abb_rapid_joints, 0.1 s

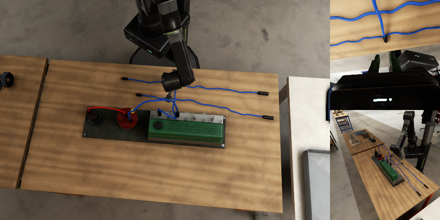R joints -57 38 92 16 75 25, 263 305 116, -45 -19 -87, 40 -92 -1, 28. Torso joints 466. Base. Camera 759 653 1434, -24 -21 -95, -59 81 -4
MoveAbsJ [-56.7,38.0,92.3,16.2,75.1,25.3], vmax, fine, tool0;
g_MoveTo 28.4;
Set_torso [466.1];
Set_base [0.0,0.0,0.0];

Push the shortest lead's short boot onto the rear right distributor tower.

MoveAbsJ [-55.0,46.5,88.1,18.3,82.2,20.3], vmax, fine, tool0;
Set_base [-0.1,0.0,0.0];
